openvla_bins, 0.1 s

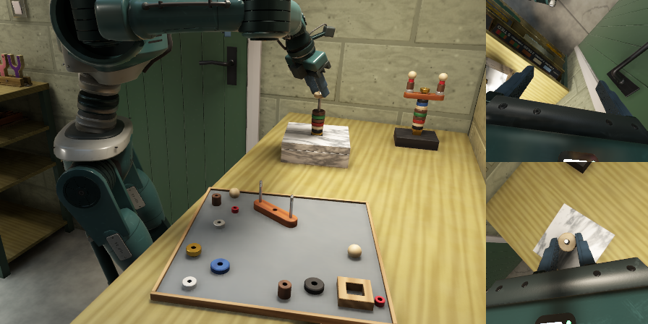R 207 -193 1076, 45 65 62, 56 34 -76, 29. L -57 -437 1330, -1 92 40, -12 -40 91, 110. Base. Camera 436, 1 -92 -40

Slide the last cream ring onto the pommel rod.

129 133 131 125 126 132 0 128 128 128 128 128 128 255 128 128 128
